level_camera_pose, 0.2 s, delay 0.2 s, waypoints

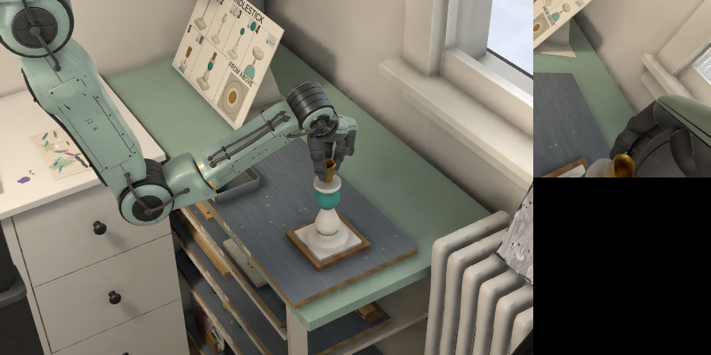R 73 1122 1466, -1 100 0, 45 1 89, 22, tips 19 34 149, 31 75 149, 8 76 150, -13 51 67. Camera 1356, -3 62 79, 100 5 0
R518781616499600500545501589022t500500500i500500500m500500500r500500500

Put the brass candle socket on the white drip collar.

R519780616500600500587500550008t502514496i499494499m500493497
